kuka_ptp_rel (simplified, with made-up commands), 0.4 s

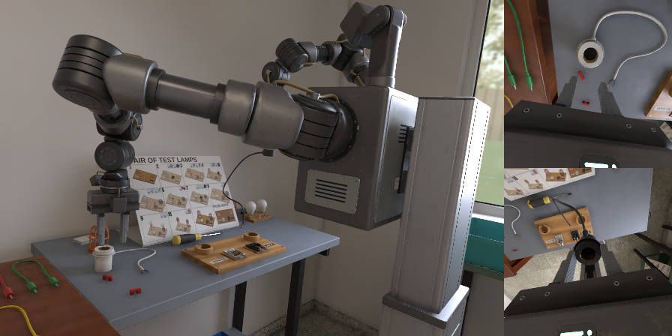R joints 139 14 -112 109 -66 42 6, 444 -103 368, 0 0 -100, -1 -100 0, 45. L joints 106 51 -123 102 -68 6 -49, 500 403 96, 0 0 -100, -15 -99 0, 41. Torso joints 744. Base. Camera -284 787 403, 66 -74 -12, -73 -67 9

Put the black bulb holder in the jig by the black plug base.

R: PTP_REL {A1 -2.05, A2 0.14, A3 -0.27, A4 1.56, A5 1.01, A6 -2.74, A7 1.46}
R: GRIP(35.1)
L: PTP_REL {A1 0.01, A2 -0.03, A3 0.00, A4 -0.07, A5 -0.02, A6 0.06, A7 -0.04}
